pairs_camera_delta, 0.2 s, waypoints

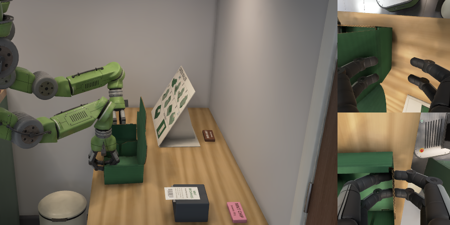R -248 212 1637, -6 88 47, -98 2 -17, 0, tips 18 -7 130, 18 6 131, -18 7 131, -18 -8 131. L -213 82 1830, 8 100 0, -19 1 98, 56, tips 18 36 136, 18 -36 136, -18 -36 136, -18 36 136. Base. Camera 861, 4 -93 -37

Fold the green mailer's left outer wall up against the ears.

R: position x=+0 y=+0 z=+0 rotation rx=-0.1 ry=+0.0 rz=+0.0 thumb thumb_x=+0 thumb_y=+14 thumb_z=-11 index index_x=+0 index_y=-25 index_z=-22 middle middle_x=+0 middle_y=-25 middle_z=-20 ring ring_x=+0 ring_y=+25 ring_z=-19 | L: position x=+6 y=+20 z=-30 rotation rx=-12.0 ry=+0.3 rz=-3.1 grip=+1 thumb thumb_x=+0 thumb_y=+0 thumb_z=+0 index index_x=+0 index_y=-1 index_z=+0 middle middle_x=+0 middle_y=+0 middle_z=-1 ring ring_x=+0 ring_y=+0 ring_z=-1 | base forward=+0 left=+0 turn_left=+0.0
